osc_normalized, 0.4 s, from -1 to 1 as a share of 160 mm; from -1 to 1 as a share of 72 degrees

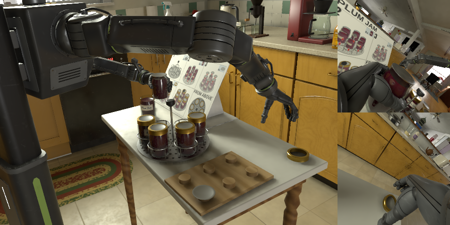R 513 -526 123, -1 1 -100, 80 -61 -2, 81, tips 13 -7 104, 18 86 105, 4 86 105, -11 86 103, -23 85 87. L 461 -66 177, -63 -75 -17, -76 64 0, 56, tips 12 -4 105, 17 -72 105, 3 -73 106, -11 -74 102, -24 -76 91. Base. Camera -354 -848 532, 68 62 -39, 65 -75 -7

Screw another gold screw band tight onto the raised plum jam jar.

[0.038, -0.250, -0.288, -0.001, -0.001, -0.057, -1.00, 0.000, 0.000, 0.000, 0.000, 0.000, 0.000, 0.000, 0.000, 0.000, 0.000, 0.000, 0.000, 0.000, 0.000, 0.000, 0.000, 0.000, 0.000, 0.000, 0.000, 0.000, -0.01, 0.000, 0.000, 0.000, 0.000, 0.000, 0.000, 0.000, 0.000, 0.000, 0.000, 0.000, 0.000, 0.000, 0.000, 0.000, 0.000, 0.000, 0.000]
